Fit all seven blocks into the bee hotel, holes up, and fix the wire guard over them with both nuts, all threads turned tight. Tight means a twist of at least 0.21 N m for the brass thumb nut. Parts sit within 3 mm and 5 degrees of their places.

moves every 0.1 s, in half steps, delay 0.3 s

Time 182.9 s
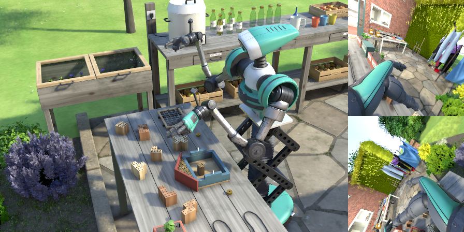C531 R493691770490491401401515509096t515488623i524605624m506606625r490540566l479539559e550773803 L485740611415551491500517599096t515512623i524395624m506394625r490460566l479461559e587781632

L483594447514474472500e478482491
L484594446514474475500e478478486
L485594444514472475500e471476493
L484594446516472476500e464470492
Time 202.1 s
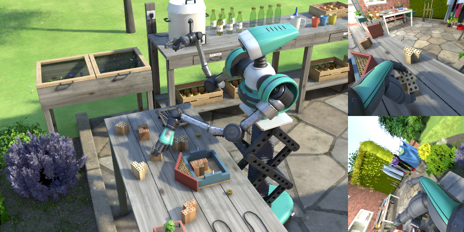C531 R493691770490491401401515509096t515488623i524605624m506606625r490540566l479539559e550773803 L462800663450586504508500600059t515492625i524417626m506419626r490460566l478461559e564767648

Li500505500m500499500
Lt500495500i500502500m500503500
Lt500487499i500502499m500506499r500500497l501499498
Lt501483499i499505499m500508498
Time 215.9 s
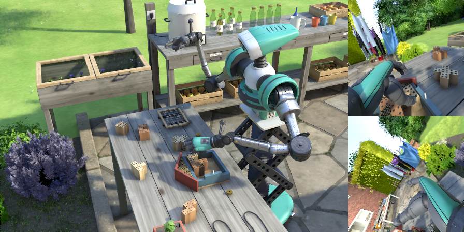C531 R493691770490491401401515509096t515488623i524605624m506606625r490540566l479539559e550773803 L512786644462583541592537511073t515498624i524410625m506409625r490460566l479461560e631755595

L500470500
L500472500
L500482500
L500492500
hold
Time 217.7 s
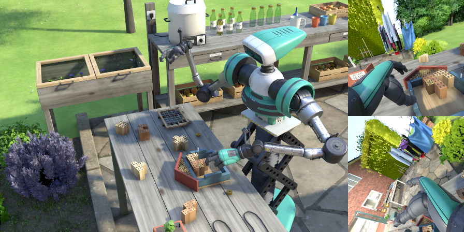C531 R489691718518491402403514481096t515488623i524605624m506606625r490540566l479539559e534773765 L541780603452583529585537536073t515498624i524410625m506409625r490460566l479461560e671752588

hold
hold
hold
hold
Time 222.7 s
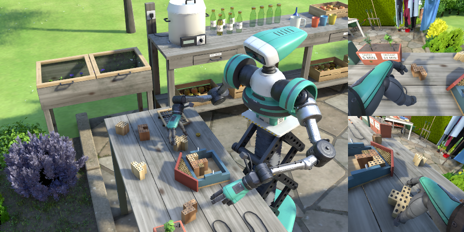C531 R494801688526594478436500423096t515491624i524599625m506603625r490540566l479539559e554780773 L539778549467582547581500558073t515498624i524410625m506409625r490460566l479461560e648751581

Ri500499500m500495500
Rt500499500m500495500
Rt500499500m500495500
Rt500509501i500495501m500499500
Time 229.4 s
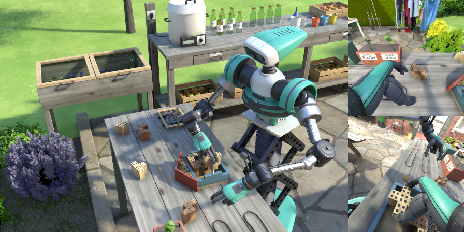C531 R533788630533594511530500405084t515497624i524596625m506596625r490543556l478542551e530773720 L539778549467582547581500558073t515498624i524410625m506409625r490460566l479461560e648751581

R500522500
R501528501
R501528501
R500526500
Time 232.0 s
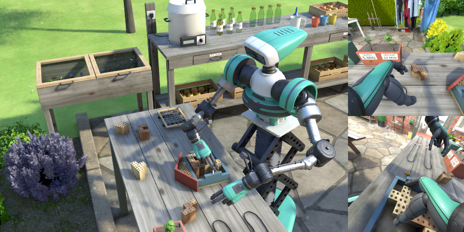C531 R533799630533594511530501404096t515488623i524605625m506606625r490541563l478540557e532776723 L539778549467582547581500558073t515498624i524410625m506409625r490460566l479461560e648751581

R501494501r500500501l500500501
R501486501
R500474500
R500460500
R500462500l501499501
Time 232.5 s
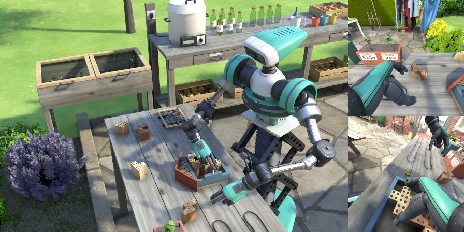C531 R534798630533594511530500405096t515488623i524605624m506606625r490541565l478540559e532776722 L539778549467582547581500558073t515498624i524410625m506409625r490460566l479461560e648751581

hold
hold
R500500500
hold
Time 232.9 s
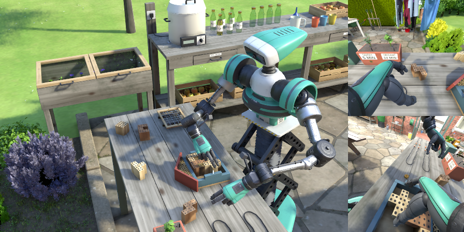C531 R534791630533594511530500404096t515488623i524605624m506606625r490541566l479539560e531774721 L539778549466582547581500558073t515498624i524410625m506409625r490460566l479461560e648751581

R501478501
R501442501
R500412500
R500402500
R500422500500498500500
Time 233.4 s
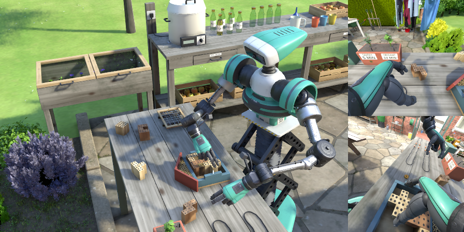C531 R534788630533594511530500404096t515488623i524605624m506606625r490541566l479539560e529773720 L539778549467582547581500558073t515498624i524410625m506409625r490460566l479461560e648751581

R501460501
hold
hold
hold
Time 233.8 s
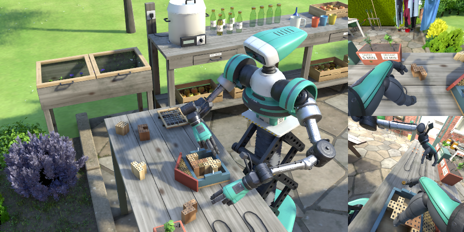C531 R534771629533594511530500405096t515488623i524605624m506606625r490541566l479539560e526767716 L539778549466582547581500558073t515498624i524410625m506409625r490460566l479461560e648751581

hold
hold
R500502500
hold
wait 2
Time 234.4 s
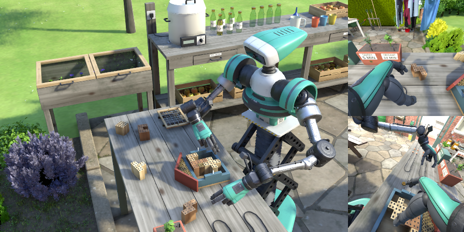C531 R534771630533594511530500405096t515488623i524605624m506606625r490541566l479539560e526768716 L539778549467582547581500558073t515498624i524410625m506409625r490460566l479461560e648751581

R497500500500502500500
R493502502503506500500
R486506504507512501500
R476510506511522502500
R466514508516532500500
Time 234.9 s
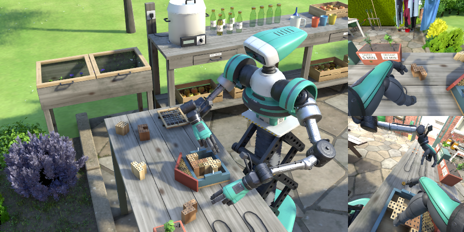C531 R533772630533594511529501404096t515488623i524605624m506606625r490541566l479539560e526768716 L539778549466582547581500558073t515498624i524410625m506409625r490460566l479461560e648751581

R455518508518542500500
R443522514521552500500e485492526
R432524517521560500500e481488534
R421526521521568503500e478486537
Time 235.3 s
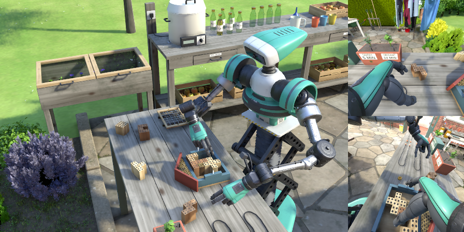C531 R526775631536592513508511401096t515488623i524605624m506606625r490541566l479539560e525767719 L539778549466582547581500558073t515498624i524410625m506409625r490460566l479461560e648751581

R411526525520576504500e478484540
R400522532517584505500e479482545
R392518541513590506500e480480547
R386518551509594508500e482480551
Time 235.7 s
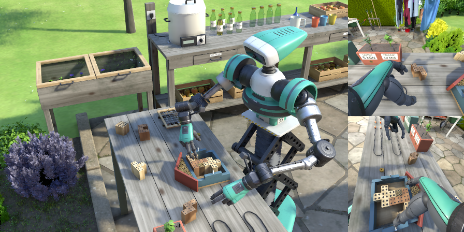C531 R510780635540591509461526412096t515488623i524605624m506606625r490541566l479539560e520765726 L539778550467582547581500558073t515498624i524410625m506409625r490460566l479461560e648752581

R385516564508594509500e484480555
R389512578505596510500e485478556
R394508590502596513500e489478557
R403506601501596514500e494478558
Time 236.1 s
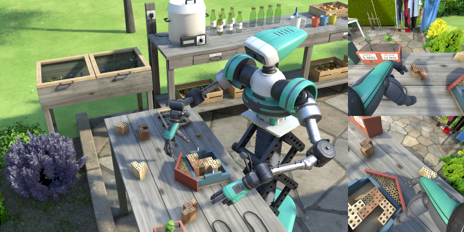C531 R487784645536593490415528456096t515488623i524605624m506606625r490541566l479539560e516760737 L539778549466582547581500558073t515498624i524410625m506409625r490460566l479461560e648751581

R412504612500596516500e497478558
R421498617497592519500e498478557
R430492619496588520500e501478554
R437486617494582524500e503476551
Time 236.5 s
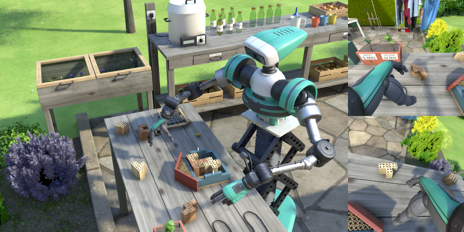C531 R465785665513595472404520522096t515488623i524605624m506606625r490541566l479539560e515756749 L539778549466582547581500558073t515498624i524410625m506409625r490460566l479461560e648751581

R446482612493576529500e504476546
R456478608492570530500e506478545
R465476600492562530500e505480539
R472472590493554529500e506480532
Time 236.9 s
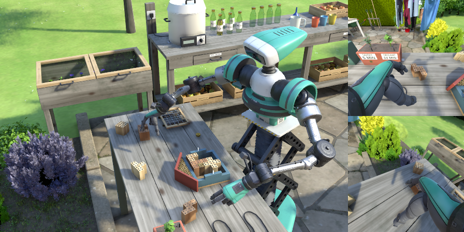C531 R450782689479593470431507572096t515488623i524605624m506606625r490541566l479539560e516751760 L539778549466582547581500558073t515498624i524410625m506409625r490460566l479461560e648751581

R478474576493546526500e506482527
R484476563494536524500e506488521
R489480549496528520500e504490517
R492484536497520516500e502490513
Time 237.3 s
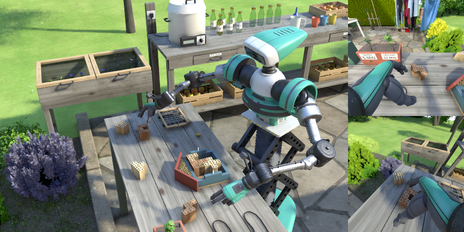C531 R443776709450584479463501593096t515488623i524605624m506606625r490541566l479539560e517747768 L539778549466582547581500558073t515498624i524410625m506409625r490460566l479461560e649751581

R496490520498512509500
R499496510500506503500
hold
hold
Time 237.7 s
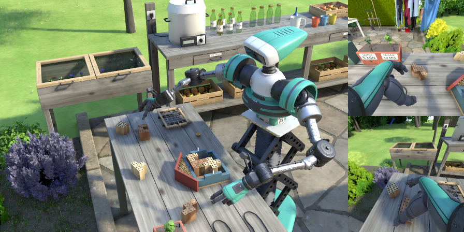C531 R441773717437577486478500598096t515488623i524605624m506606625r490541566l479539560e518745771 L539778550467582547581500558073t515498624i524410625m506409625r490460566l479461560e648751581

R501512499
R501530499
R501560499
R500578500
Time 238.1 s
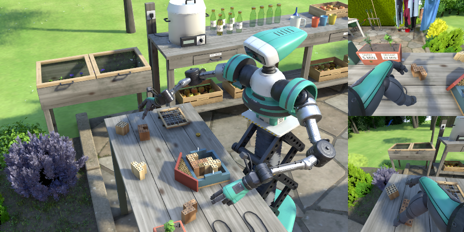C531 R441773717437577487479500598096t515488623i524605624m506606625r490541566l479539560e518745771 L539778549467582547581500558073t515498624i524410625m506409625r490460566l479461560e648751581

R500568500
R500542500
R501520499
hold
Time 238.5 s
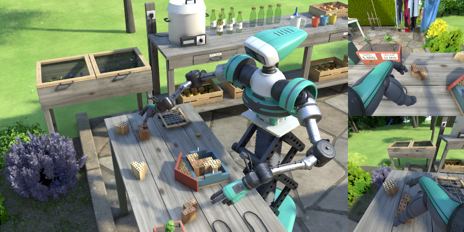C531 R441787717437577487479500598096t515488623i524605624m506606625r490541566l479539560e519749770 L539778549467582547581500558073t515498624i524410625m506409625r490460566l479461560e648751581

hold
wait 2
R500504506
R501510508
R499520510
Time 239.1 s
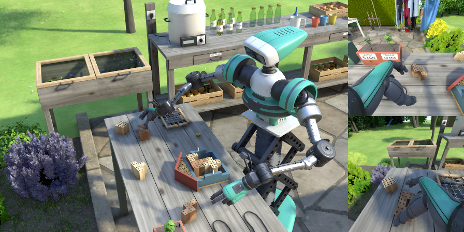C531 R441790717437577486479500598096t515488623i524605624m506606625r490541566l479539560e519750770 L539778549467582547581500558073t515498624i524410625m506409625r490460566l479461560e648751581

R499528510
R500538506e503502503
R500542503
R500536500
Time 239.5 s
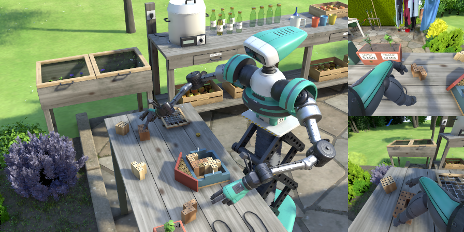C531 R441793719437577486479500598096t515488623i524605624m506606625r490541566l479539560e520751771 L539778550466582547581500558073t515498624i524410625m506409625r490460566l479461560e648751581

R501528499
R500514500
hold
R500498500499498501500
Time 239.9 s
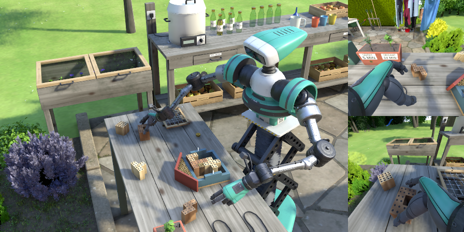C531 R441801719437577486479500598096t515488623i524605624m506606625r490541566l479539560e521753770 L539778549467582547581500558073t515498624i524410625m506409625r490460566l479461560e648751581

hold
R501500501500500500500
hold
Rt500502501i500495501m500497500
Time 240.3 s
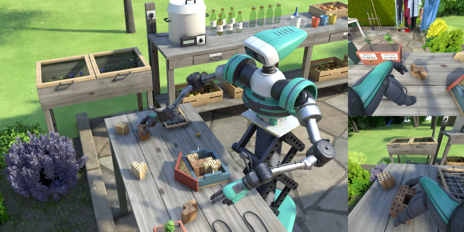C531 R441801719437576486478500598096t515488623i524605624m506606625r490541566l479539560e521753770 L539778550467582547581500558073t515498624i524410625m506409625r490460566l479461560e648751581

Rt500504501i500493501m500495500
Ri500494500m500495500
Rt500507501i500495500m500495500
Ri500495500m500495500
R500498500t499500500i500495500m500495500
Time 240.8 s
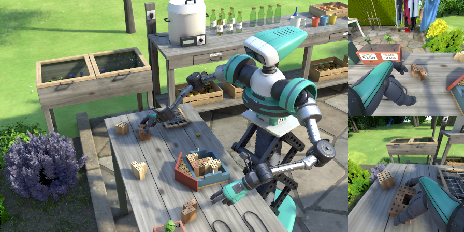C531 R441802719437577486478500598094t515491624i524599626m506602625r490541566l479539560e521753770 L539778549467582547581500558073t515498624i524410625m506409625r490460566l479461560e648751581

Ri500499500m500495500
Ri500501500m500495500
Rt500503500i500498500m501500500
Rt501509502i500495501m500498500l500501499
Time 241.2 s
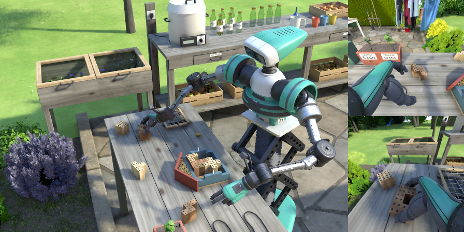C531 R441802719437577486478500598088t515493624i524595625m506596625r490541566l479539560e521753770 L539778550467582547581500558073t515498624i524410625m506409625r490460566l479461560e648751581

Rt501514503i499492501m500495500r500500497l500500497
Rt501517503i499491501m500492500l501500497
R500500500t500516502r500500497l501500497
Rt500515502r500500497l501501497
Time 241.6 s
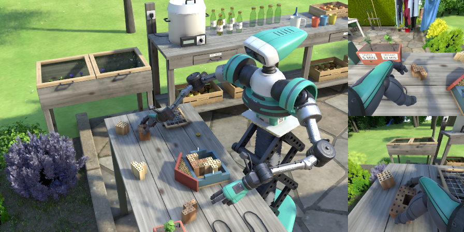C531 R441801719437577486478500598086t515494624i524594625m506595625r490541565l479539559e521753770 L539778549467582547581500558073t515498624i524410625m506409625r490460566l479461560e648751581

Rm500492500
Rr500500497l500500498
Rl500500498
R500498500r500501497l500500498
R501490499
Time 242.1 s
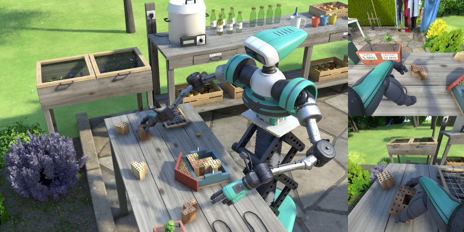C531 R441801719437577486478500598085t515495625i524595625m506595625r490540560l479540554e521753770 L539778549467582547581500558073t515498624i524410625m506409625r490460566l479461560e648751581

R505478494500496500500
R523464477500488500500r499501498l500501499
R546458457500478500500
R564460439499470501500
R573466429499464501500r500501499l500501499
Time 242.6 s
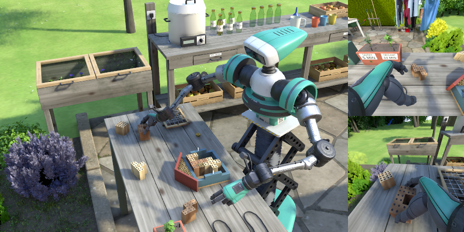C531 R441799718438577485476500597085t514495625i524595625m506595625r490541557l479540552e521751771 L539778549467582547581500558073t515498624i524410625m506409625r490460566l479461560e648751581

R576470426500462500500e501490508
R576470423500460500500e497492503
R574470422499460499500e497498497
R576470423499462499500e497504492
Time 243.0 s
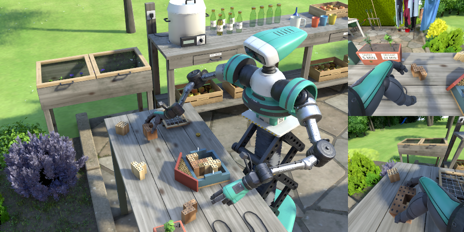C531 R455791704442576471455500589085t514495625i524594625m506595625r490542556l478541551e522750774 L539778549467582547581500558073t515498624i524410625m506409625r490460566l479461560e648751581

R576470423500462500500e495506485
R576472420500460500500e493510481
R574472419499460499500e491514474
R573472418499460499500e491516468
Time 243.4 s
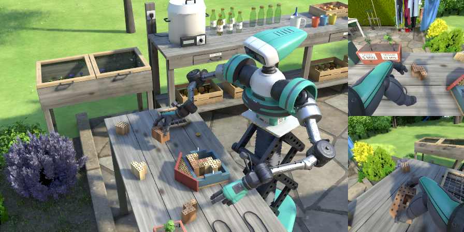C531 R471785687453577456433501574085t514495625i524594625m506595625r490543556l478542551e521750772 L539778549467582547581500558073t515498624i524410625m506409625r490460566l479461560e648751581

R571472419500460500500e491516462
R573474418500460500500e489516455
R574478416499462499500e490518451
R573480415499462499500e491518447
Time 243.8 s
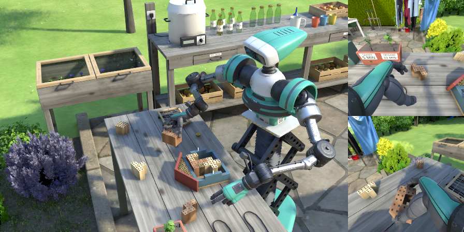C531 R487780670467577445414501552085t514495625i524594625m506595625r490543556l478542551e519753766 L539778550467582547581500558073t515498624i524410625m506409625r490460566l479461560e649751581

R574484419500460500500e492516448
R577490424500460500500e494516449
R579492426499462499500e497514449
R579494426499462499500e499512446
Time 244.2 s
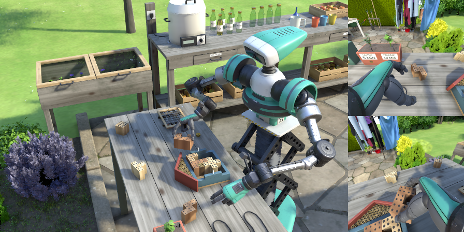C531 R503776652484577438404501526085t514495625i524594625m506595625r490543556l478542551e517757754 L539778549466582547581500558073t515498624i524410625m506409625r490460566l479461560e648751581

R577496424500460500500e501512445
R577500424500460500500e501510442
R573500426499462499500e503508442
R566504431499466499500e505506446
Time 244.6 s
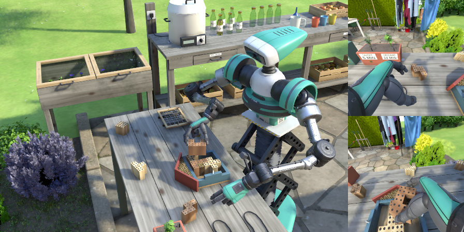C531 R520775636502577436400502499085t514495625i524594625m506595625r490543556l478542551e517760743 L539778549466582547581500558073t515498624i524410625m506409625r490460566l479461560e648751581

R546520450500476500500
R525536474499486501500t502514502i500491501m499492500
R509538492
R500526500
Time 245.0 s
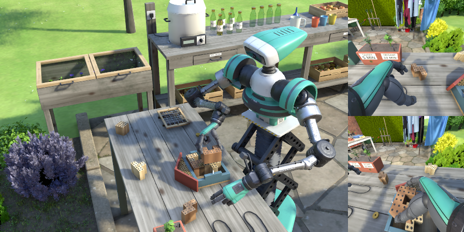C531 R535776621519577439404502473085t514495625i524594625m506595625r490543556l478542551e518762732 L539778549467582547581500558073t515498624i524410625m506409625r490460566l479461560e648751581

R499514501
hold
hold
hold
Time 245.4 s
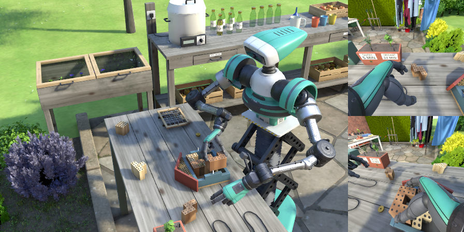C531 R537782619521577439405501469085t515495625i524594625m505595625r490543556l478542551e519764733 L539778550467582547581500558073t515498624i524410625m506409625r490460566l479461560e648751581

Rt500514502
hold
R499496501
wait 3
R500500503497500497500
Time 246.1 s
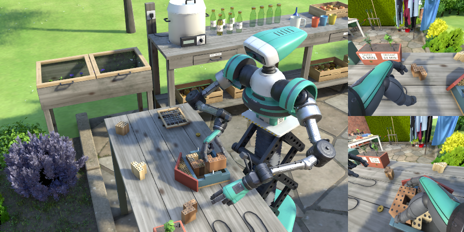C531 R537782619520577439405501470085t515495625i524594625m505595625r490543556l478542551e519764733 L539778549467582547581500558073t515498624i524410625m506409625r490460566l479461560e648751581

R502502504494500498500
R502502504
R503504503
R501508501
R500514500
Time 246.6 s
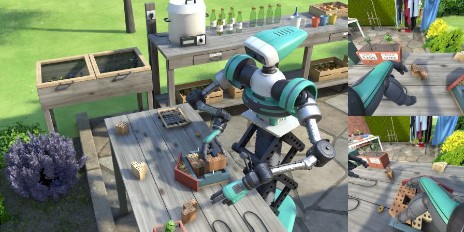C531 R537783620521575437405501470085t515495625i524594625m505595625r490543556l478542551e519764734 L539778549467582547581500558073t515498624i524410625m506409625r490460566l479461560e648751581

R499514501
R499512501
Rt499514502m501492500
R500502500
